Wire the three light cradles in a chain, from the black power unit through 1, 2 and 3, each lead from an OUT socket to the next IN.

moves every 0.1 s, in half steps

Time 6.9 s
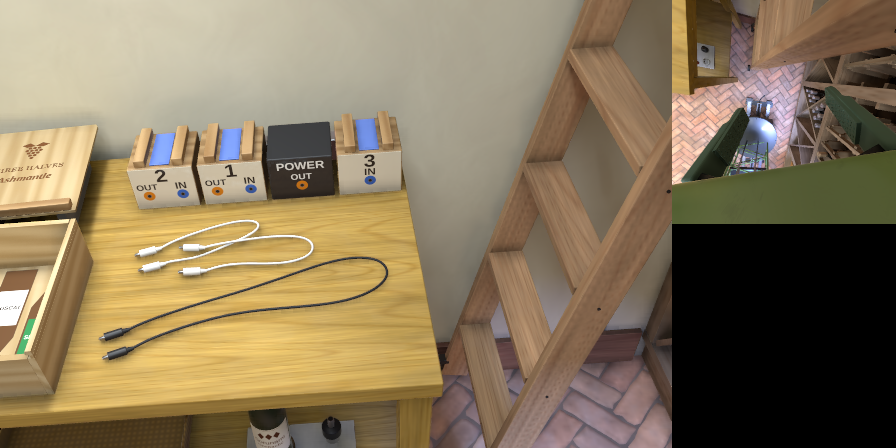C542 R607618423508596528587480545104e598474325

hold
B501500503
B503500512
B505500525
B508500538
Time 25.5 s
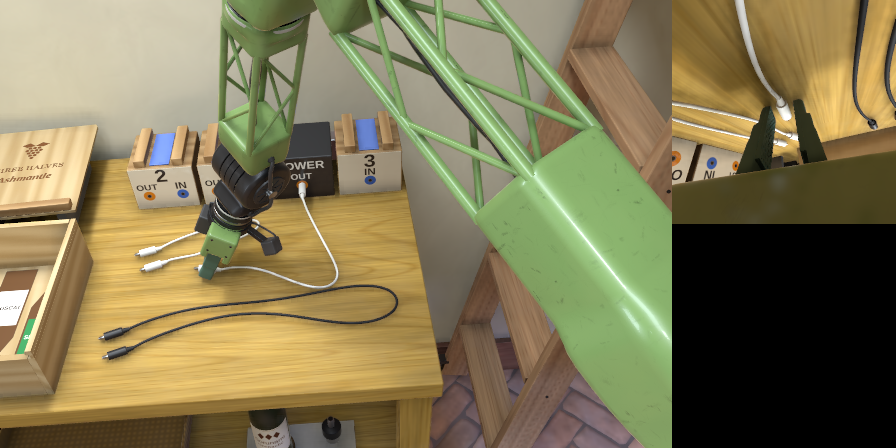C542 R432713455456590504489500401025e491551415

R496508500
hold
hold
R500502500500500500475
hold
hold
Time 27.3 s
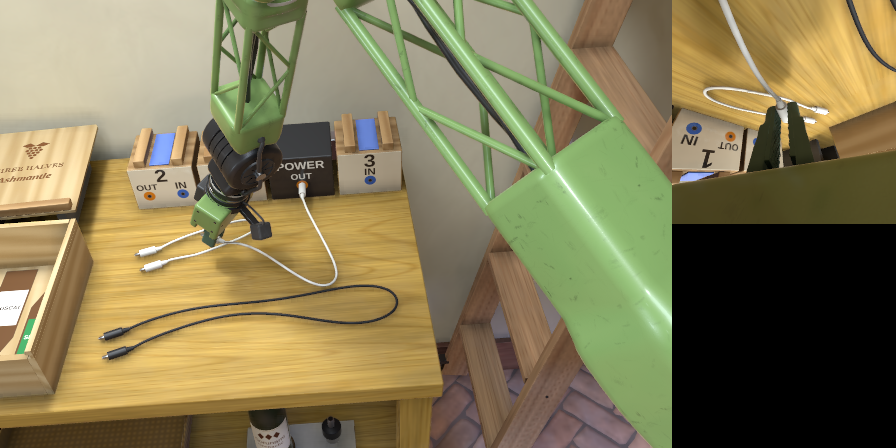C542 R436702462464591521451501413012e494542408

R527498547498552497500
R526500545498552497500
R527506547499552498500
R525508546501554497500
R525508546502554499500
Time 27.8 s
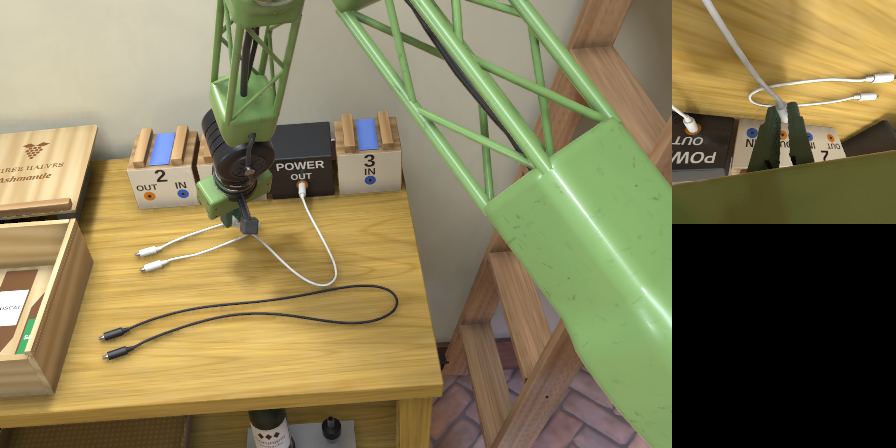C542 R443702475480592533416501446012e493544410

R522508545503552501500
R521508548503550501500
R517512546501548502500
R514514544501544502500
R510516541503528501500
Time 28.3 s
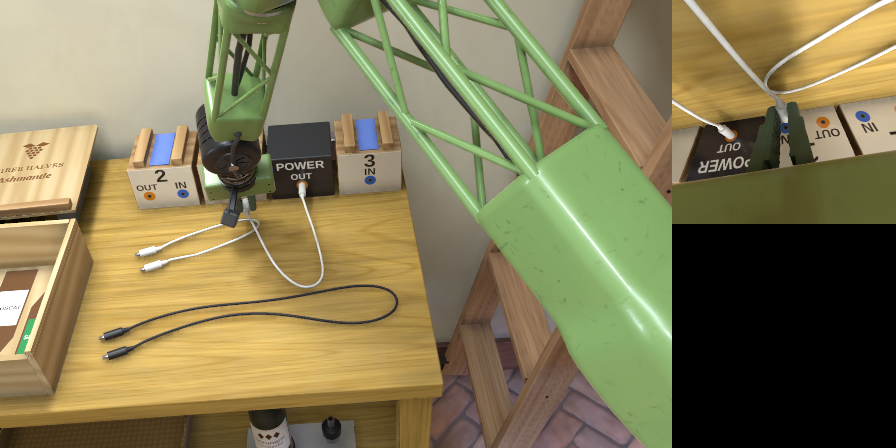C542 R449706487496592540401501489012e491550414

R504516536503514501500
R501510523
R500504512501502502500
R500500504
hold
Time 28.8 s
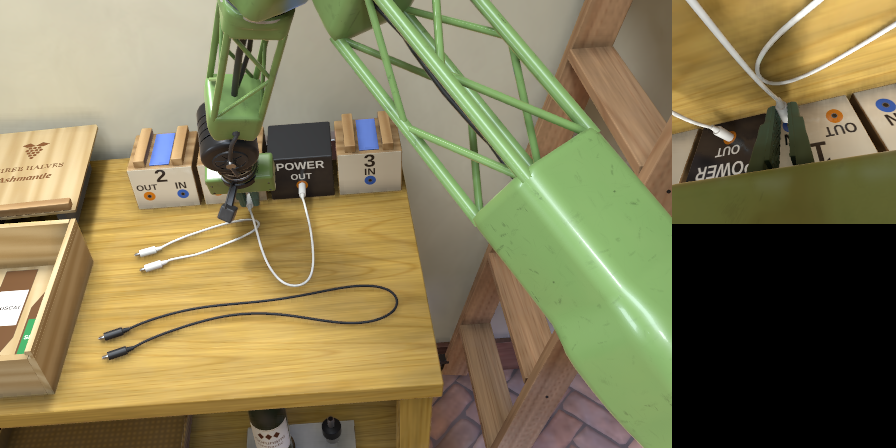C542 R449708492498591541400500495012e491554417

hold
hold
R499498506
R499500513
R500500514
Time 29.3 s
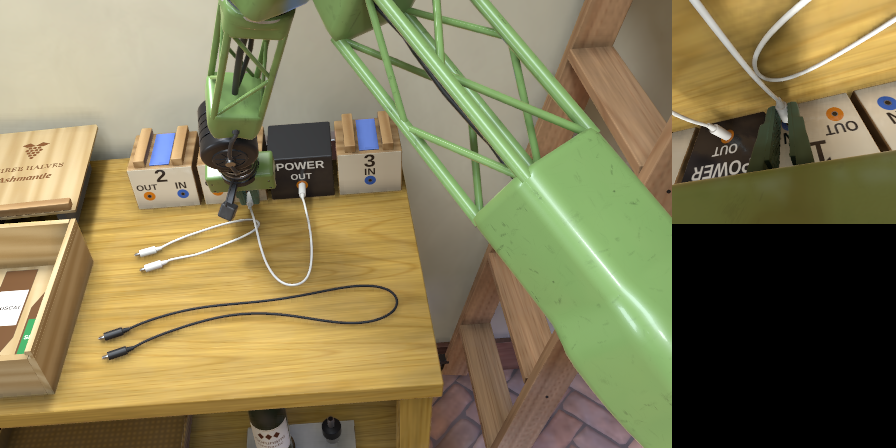C542 R449708494498591541400500495012e491554417

R500500512
R499498510
R499500513
R499500513
R498500515500500500500
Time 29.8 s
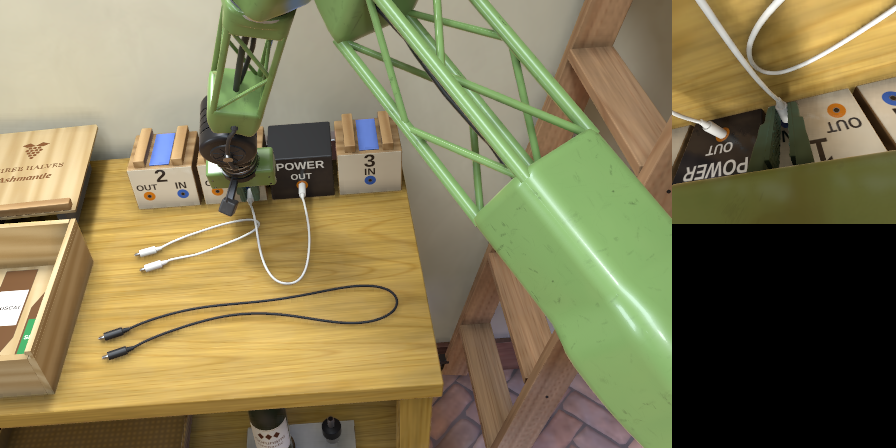C542 R449708496498591541400500495012e492555418

R498498515
R499498517
hold
hold
R499498503
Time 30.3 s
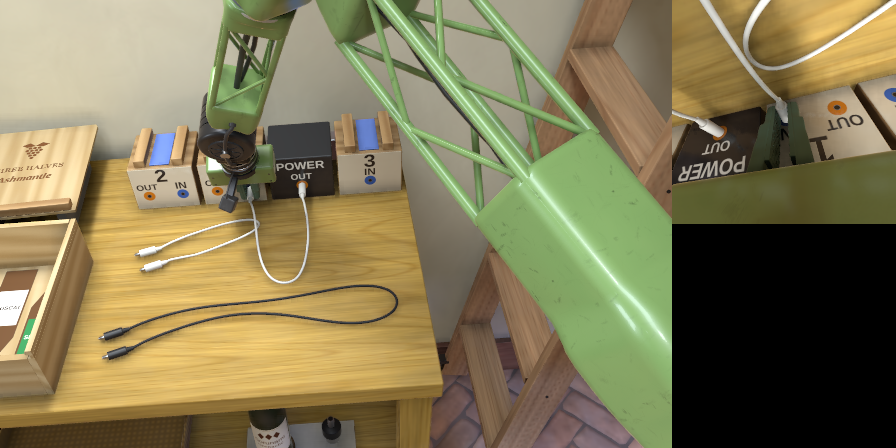C542 R449708497498592540400500495012e492556419

R498500497
R500500496
hold
hold
R502500499500500500513
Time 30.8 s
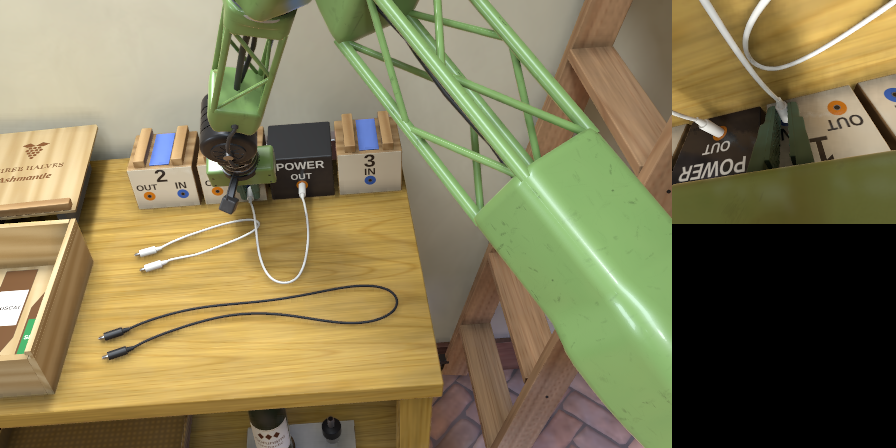C542 R449708497498591541400500495012e492556419

hold
hold
hold
hold
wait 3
R493474485500492500500
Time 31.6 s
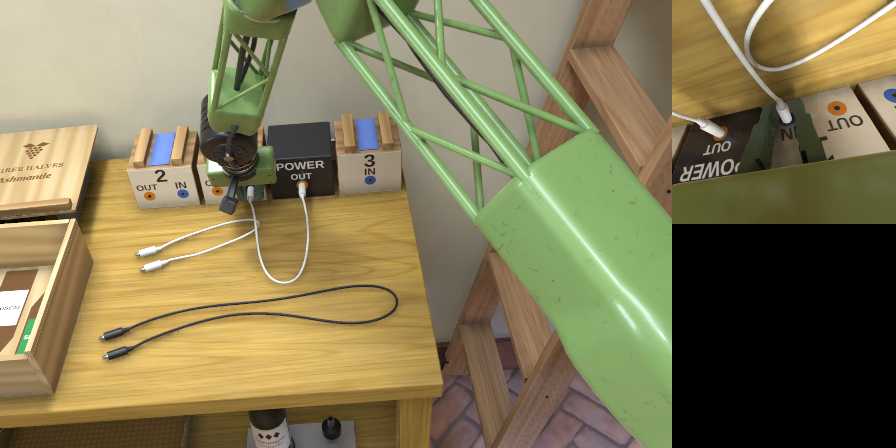C542 R449708497498591541400500495025e492556419

R484452472503480501500
R469448463505456504500
R459468462505438504500
R466484472504448502500
R478494483502468503500
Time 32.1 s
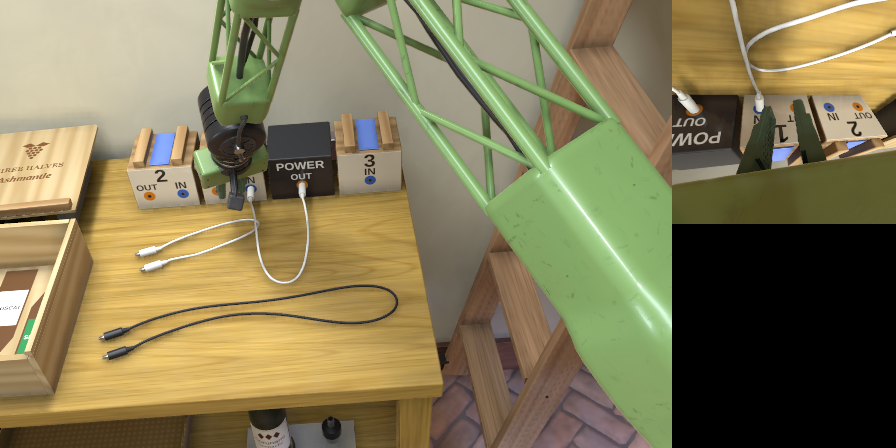C542 R441698488479589540410499457025e495546413

R485500491501480502500
R487498491501482502500
R485496491501482502500
R486498490501482502500
R486500490501480502500
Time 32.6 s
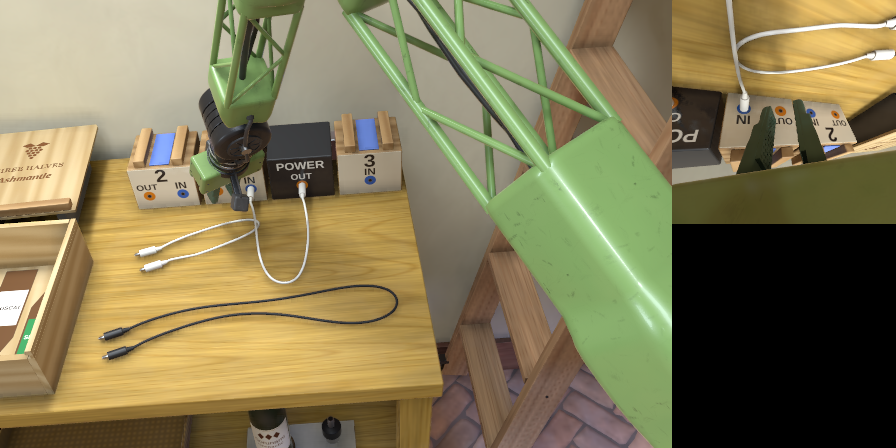C542 R437698486472589537419498442025e495545413

R485498491501480502500
R475498487501470502500
R463498479499454503500
R456500471499444503500
R447502465501430502500
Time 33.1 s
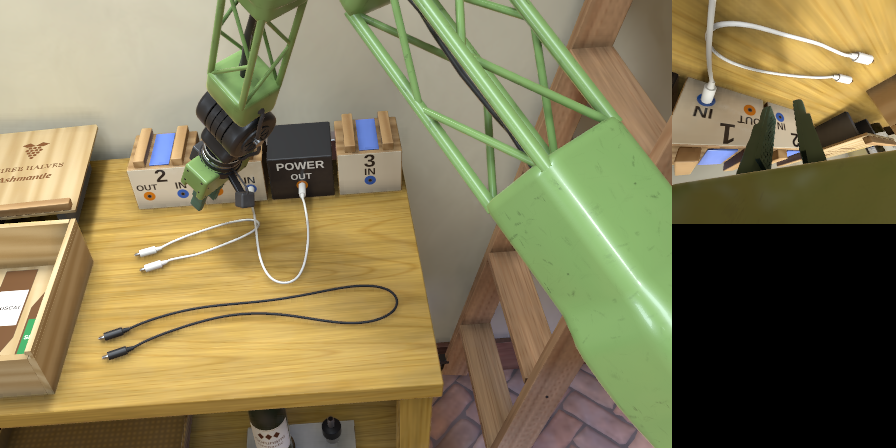C542 R428698481458588524447497415025e496546414

R440502462502424503500
R440502462501422502500
R442506461502422499500
R446512463502426496500
R452518469504434495500
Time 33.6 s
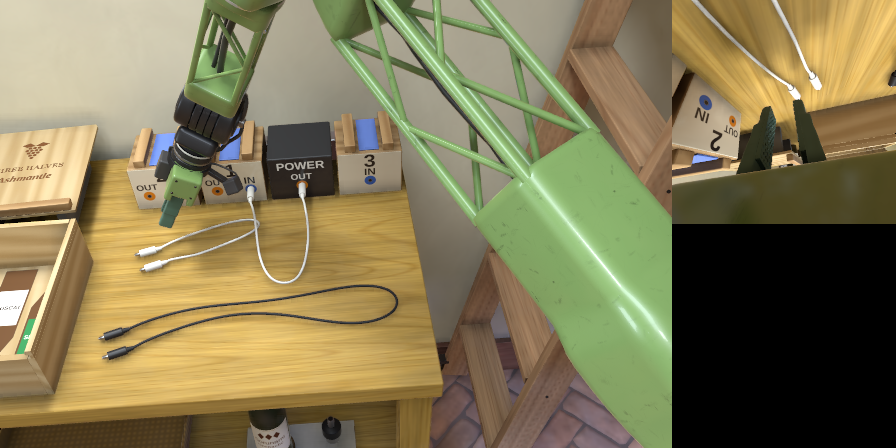C542 R413699471454588493513500401025e491554417

R463524479502454496500
R471526485501476497500
R483518492500490500500
R491508496500496500500
R497502499
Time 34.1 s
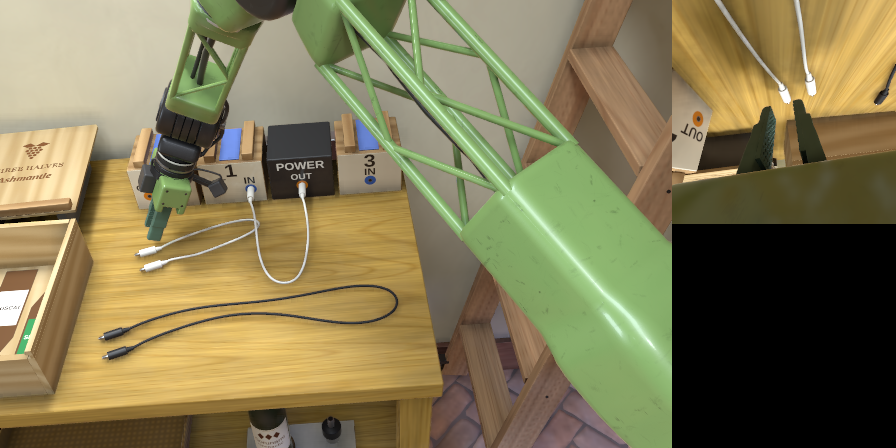C542 R408704468457589486531500405025e486561418

hold
hold
hold
R495518496500496500500
R490534492500494500500
R486542492499496498500
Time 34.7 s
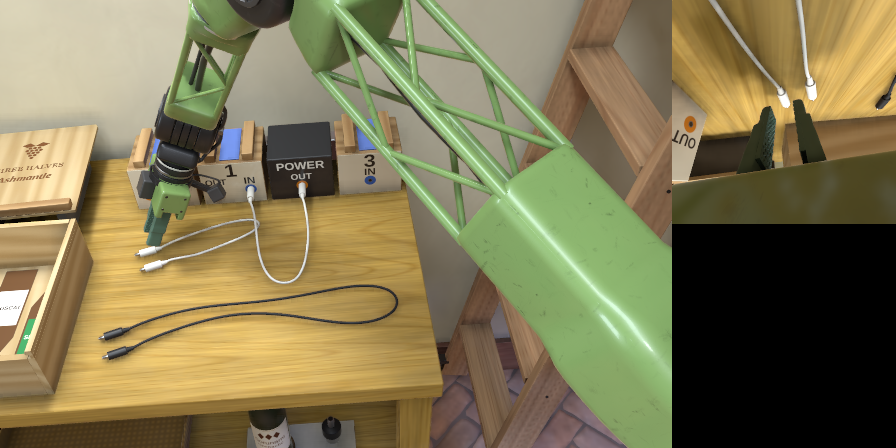C542 R407708467457589485533500406025e484565418

R487534494502496499500
R488528496
R492520498500500500500
R497508499
hold
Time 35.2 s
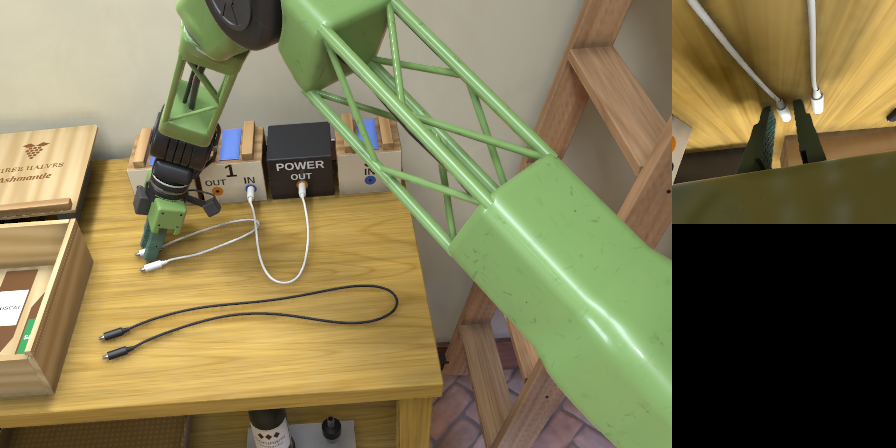C542 R404714466458590485534500406025e481570419

R499502498500500500475
hold
hold
hold
hold
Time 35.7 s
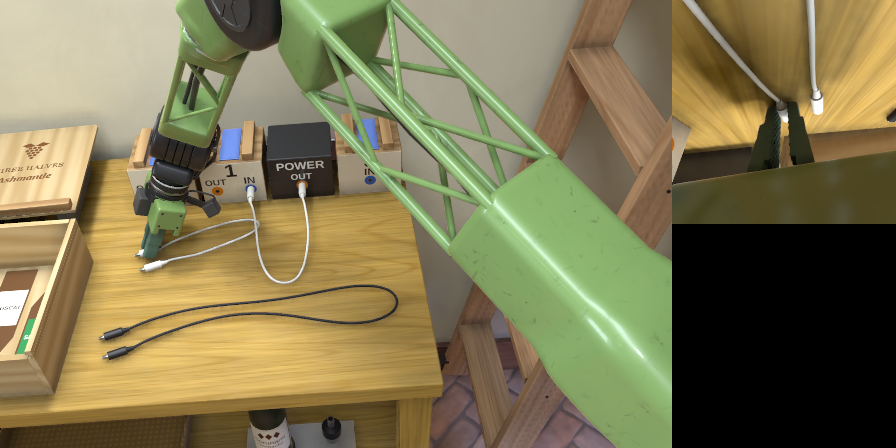C542 R404714466458590485534500406012e481570419

hold
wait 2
R502474503501508502500
R505452504502518503500
R511446510500536504500
R517462513499552506500
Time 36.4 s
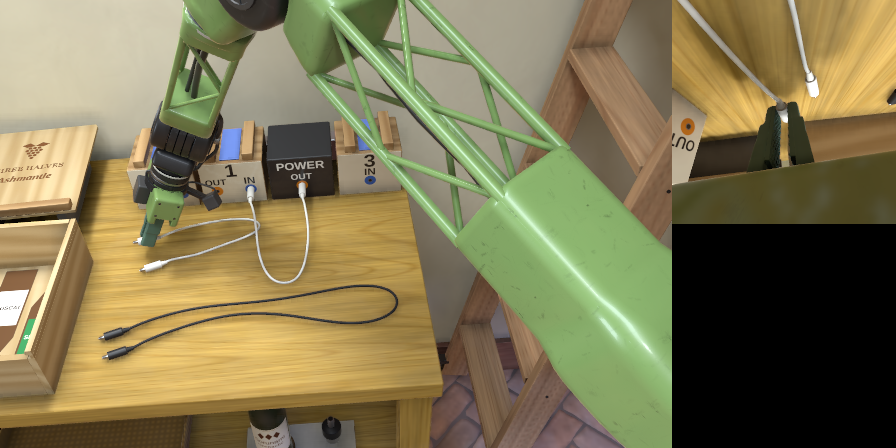C542 R405706467455589492520501402012e484562416

R523472518498558504500
R532476520499560503500
R534488523498560501500
R538494523497560499500
R539498525499560498500
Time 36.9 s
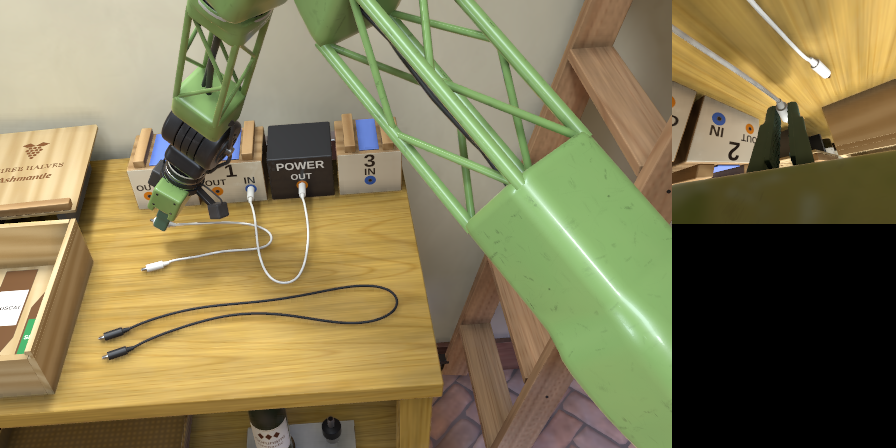C542 R413701472454588516466499406012e487552412

R539502525501560497500
R538506523501560497500
R537506524499560498500
R537506524501560497500
R538508526501562497500
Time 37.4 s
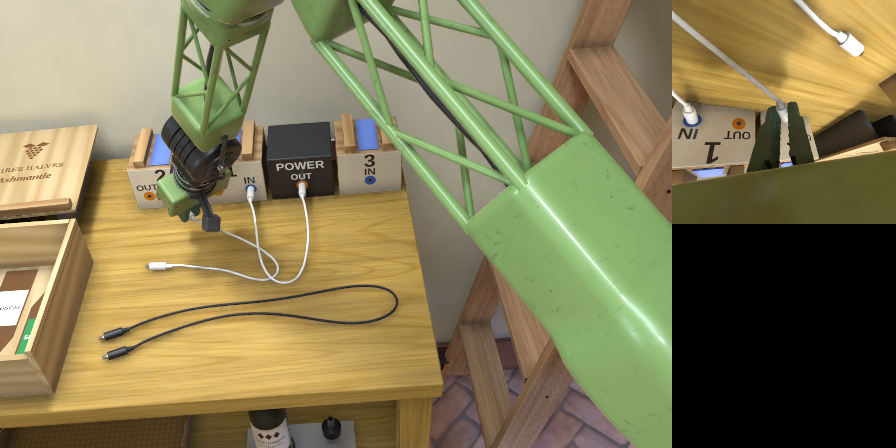C542 R424702479471588536421499438012e486550409

R536508527501562497500
R535510530501560497500
R531512530499556498500
R524514530500550500500
R516514533500534500500
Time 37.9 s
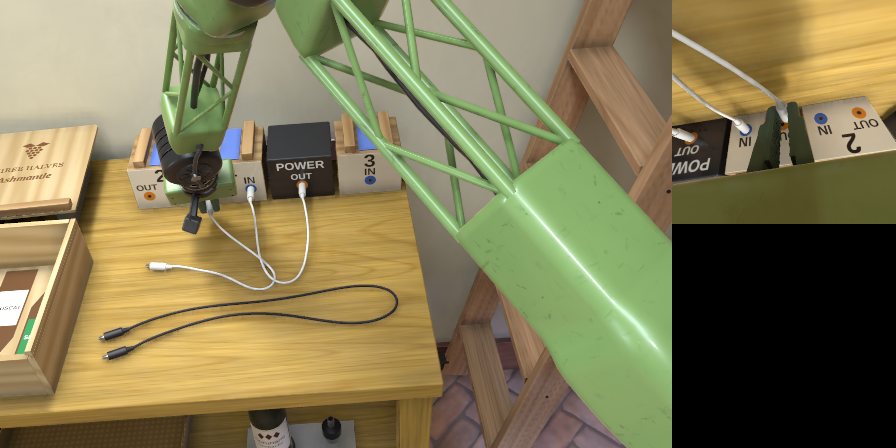C542 R433705487494589545401500487012e482555410

R509514532502516499500
R505512523502506499500
R500506512501502502500
R500500504
hold
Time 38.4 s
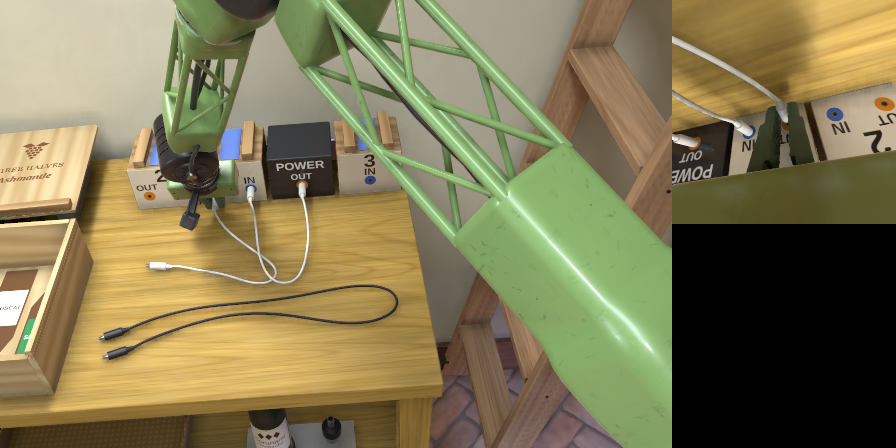C542 R434708492497589546400500495012e482558412

hold
hold
R499500506
R499500510
R499500513
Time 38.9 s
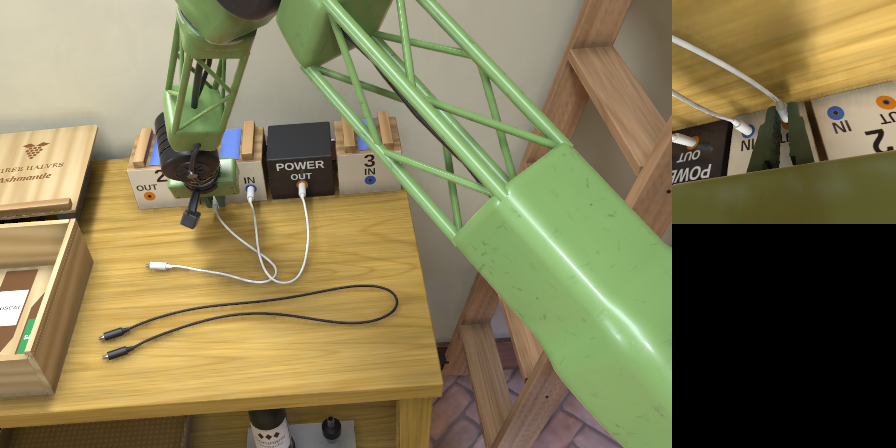C542 R434708493497589546400500495012e482559413

R499498513
R499500513
R500500512
R499500513
R498500515
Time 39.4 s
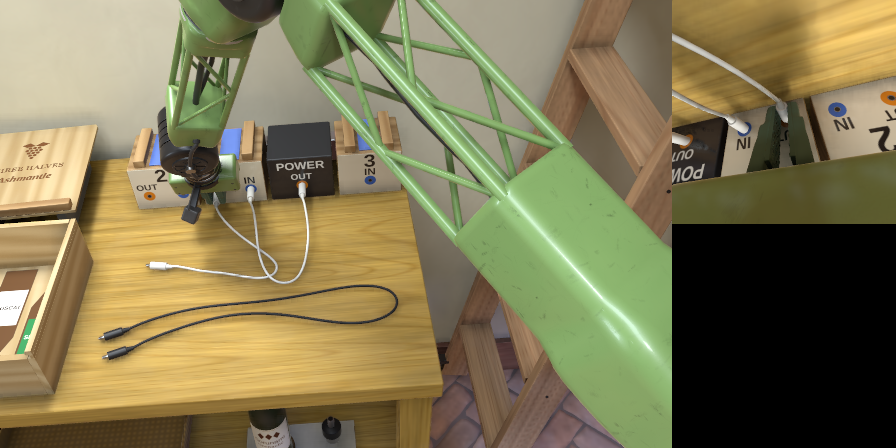C542 R434708495497589546400500495012e483560414

R498498515
R499498517
R500498514
hold
hold
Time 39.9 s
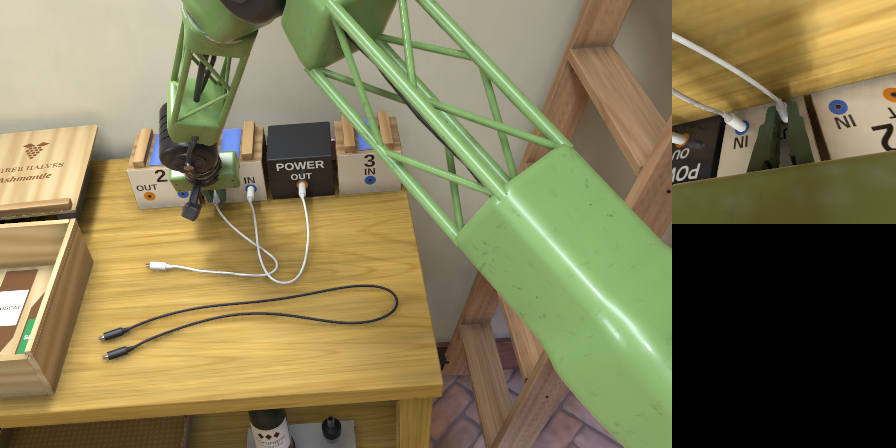C542 R433708497497589545400500495012e483561415

R498498504
R498500497
R500500496
hold
hold
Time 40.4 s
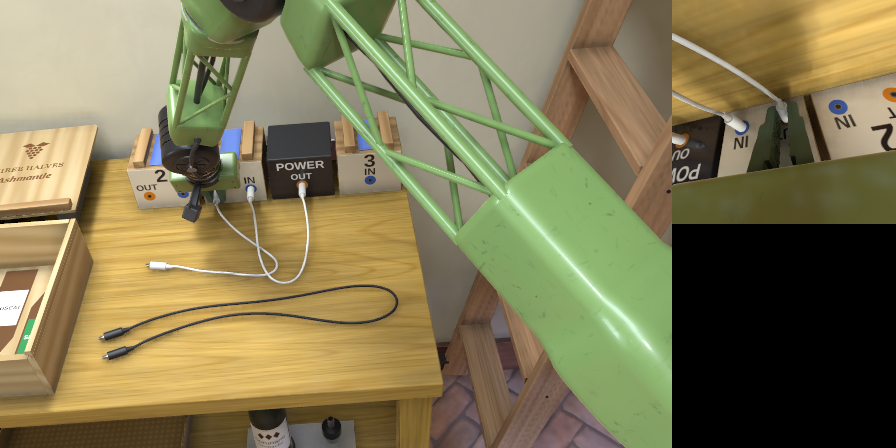C542 R433708497497589546400499495012e483560415

R502500499500502500513
hold
R502500499
hold
R500500500
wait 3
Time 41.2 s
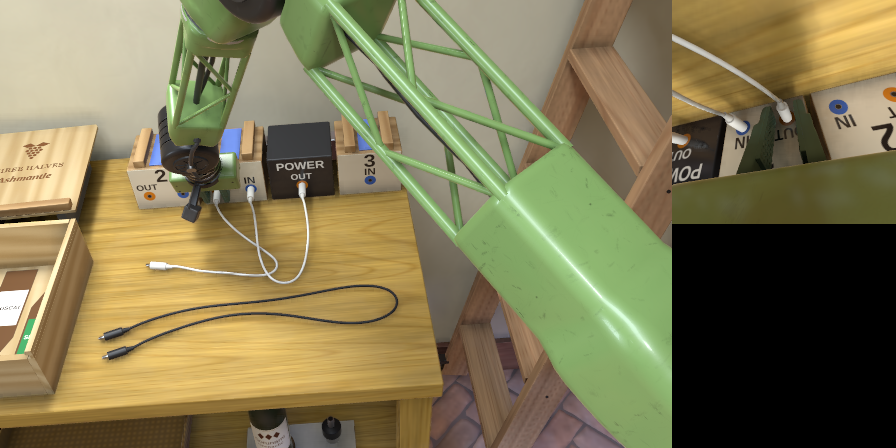C542 R434708496497589546400499495025e483560414

R496478483502494499500
R495458465501484497500
R490454454501468497500
R487470454501454497500
R480482451499446498500
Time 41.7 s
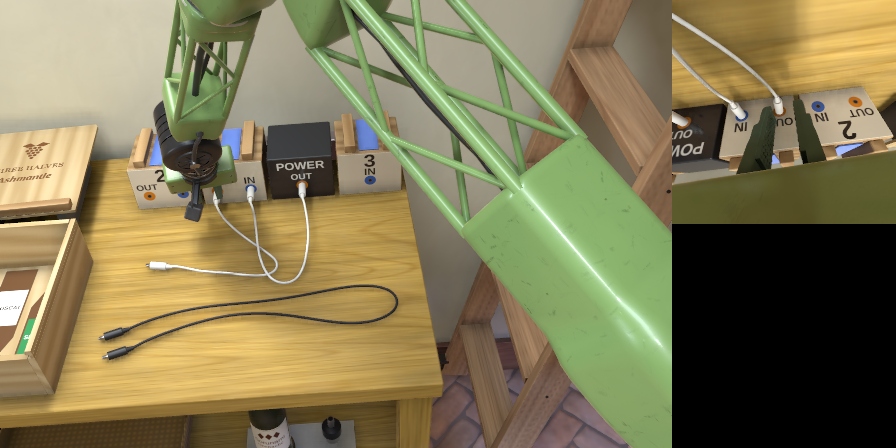C542 R431700488489588546404502474025e485551409

R477486446499444498500
R477492446499444498500
R476500444499444498500
R477502446497446499500
R476502444497446499500
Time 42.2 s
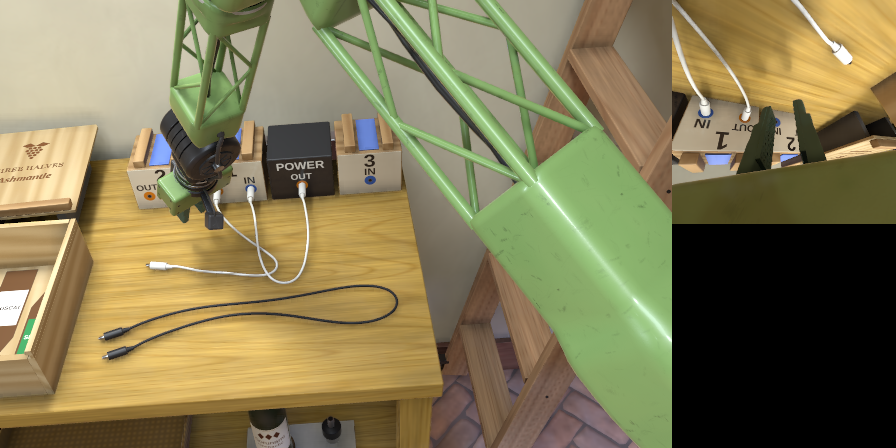C542 R425698473470589534429503430025e487545406

R476504444497444499500
R474508445496444500500
R474512452496448500500
R475514457497454502500
R477520467498468501500
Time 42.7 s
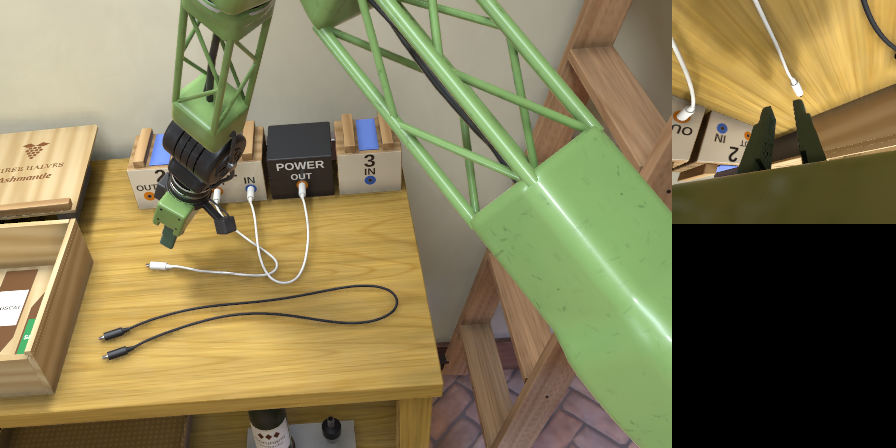C542 R418700460458589514470501405025e487545406

R479524482498482501500
R486520492497492499500
R493510497
R497502499500498500500
hold
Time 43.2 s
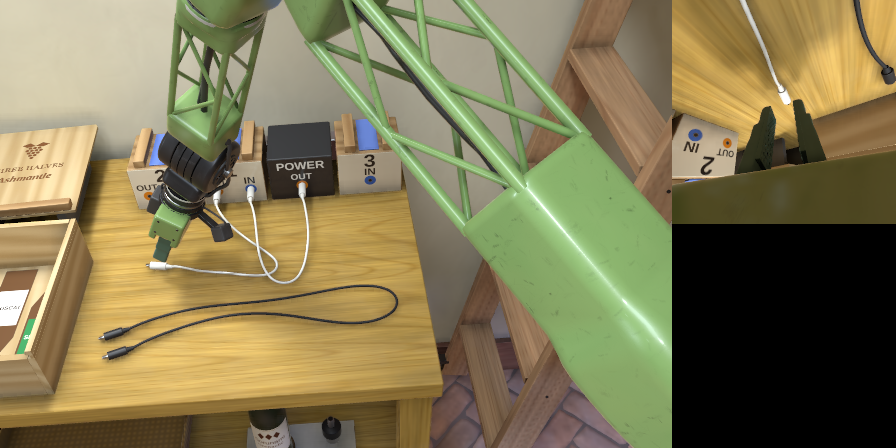C542 R415704457457590509479500402025e485549407

R500500500
hold
hold
hold
R491518501500496500500
R485534502500492500500
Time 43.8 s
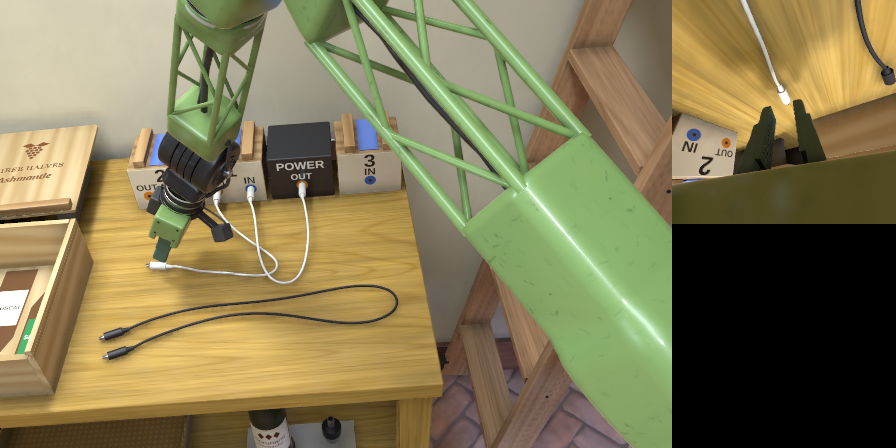C542 R415705457456590509480500402025e484550408

R481542503500492500500
R484536501
R487528501500498500500
R489520502
R496510500
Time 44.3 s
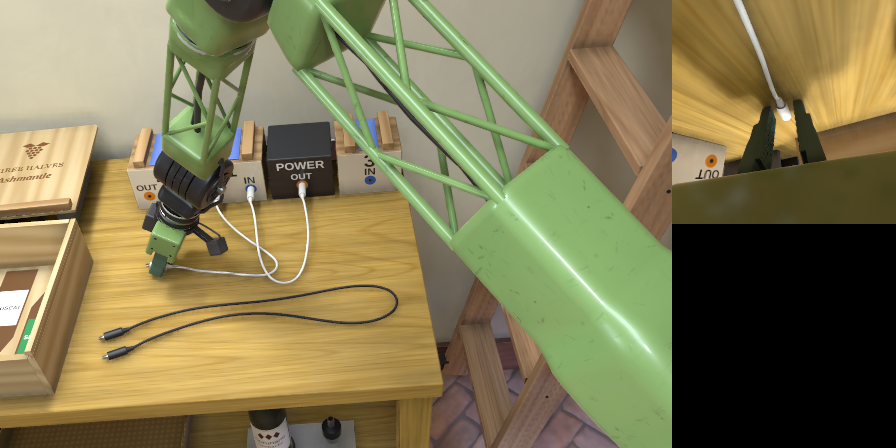C542 R411714458456590507484500401025e480558410

hold
hold
R500502500500500500476
hold
hold
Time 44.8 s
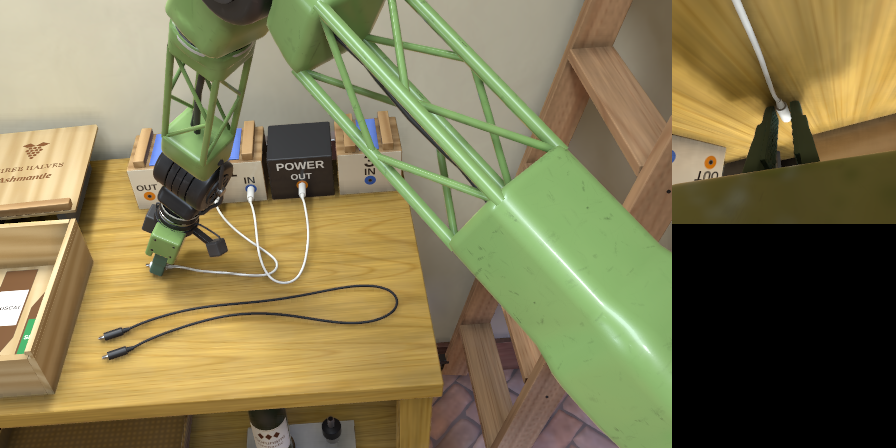C542 R410714458456590507484500401013e480559410

hold
hold
hold
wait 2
R499476503503506501500
R502454506504514502500
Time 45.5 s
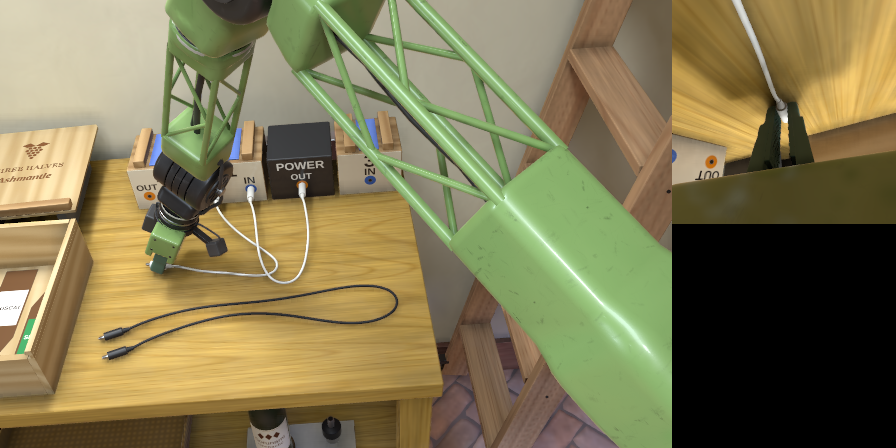C542 R410713458456590508483500402012e480557410

R503448512504530502500
R505462523504544500500
R508472531504550500500
R511478536504550500500
R511488540502550499500
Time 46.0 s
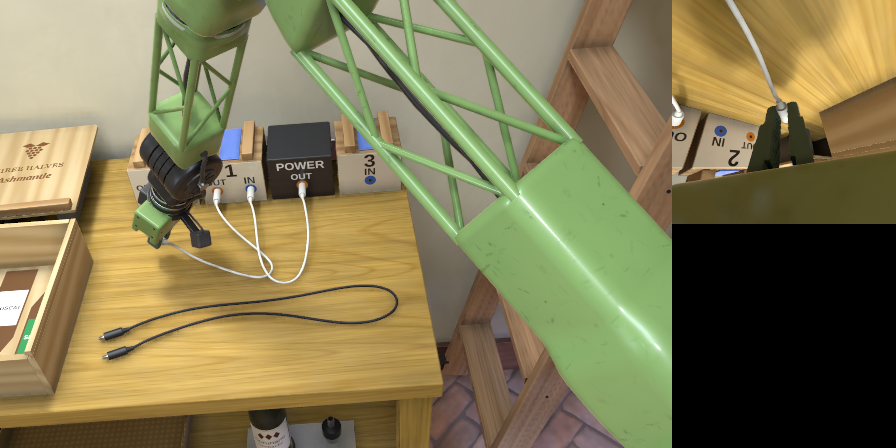C542 R412703464462589527448503415012e481549404

R510496541502550499500
R511502543502550499500
R511504543500550500500
R511506543500552500500
R511506543500552500500
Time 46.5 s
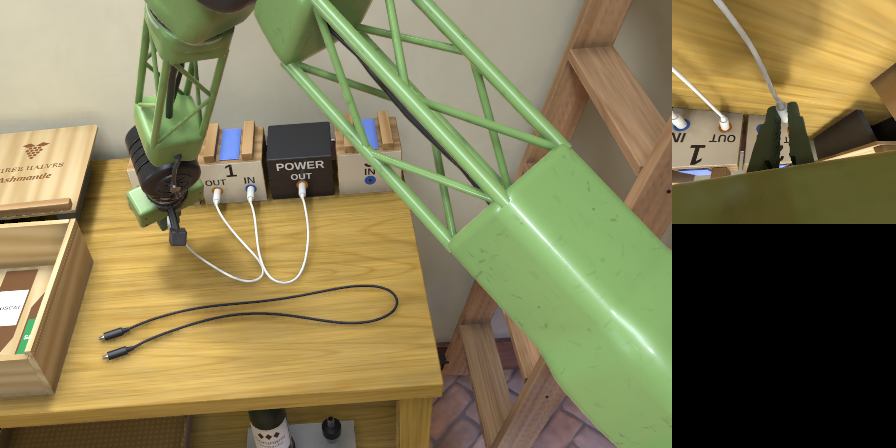C542 R415703476478589541415503448012e478553403

R510510541498550501500
R509510540498550501500
R508508538497546502500
R505510535497540502500
R505512535499528503500
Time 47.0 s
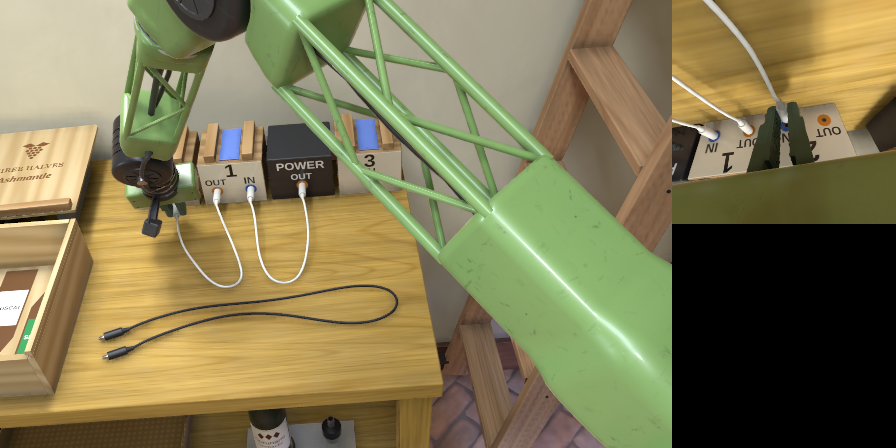C542 R418706486496590544401501489012e474561406

R502514532501514502500
R501512523501504502500
R499506513501502502500
R499500503
hold
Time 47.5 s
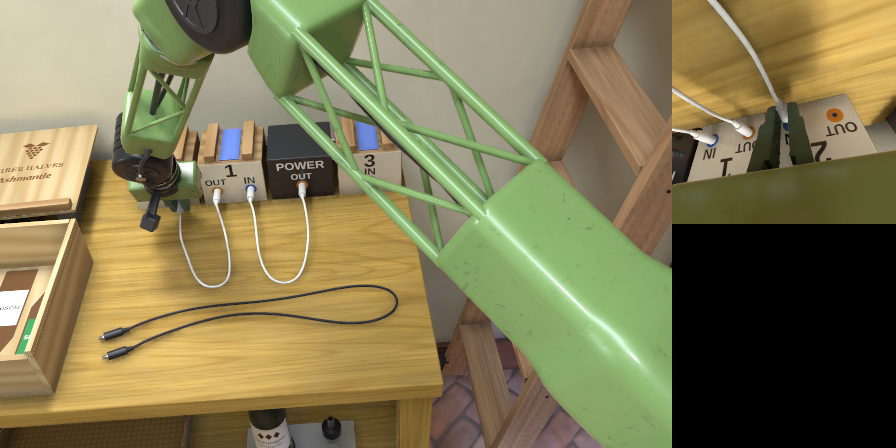C542 R418708491498589545400500496012e474565409

hold
R499500506
R499500510
R500500514
R499498513
